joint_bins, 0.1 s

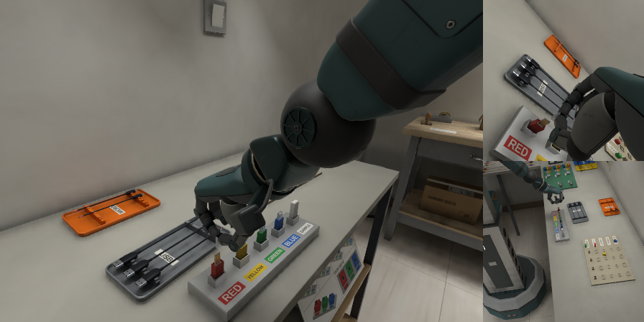R joints 100 10 129 -2 -9, -12 -482 87, -11 -9 -99, -5 -99 10, 0, tips 18 36 106, 19 52 108, 7 44 64. Torso joints 517. Base. Camera 221 -256 328, -72 -60 -35, -65 75 5

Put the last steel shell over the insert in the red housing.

128 129 130 123 129 0 128 128 128 128 128 128 128 128 128 128 128 128 128
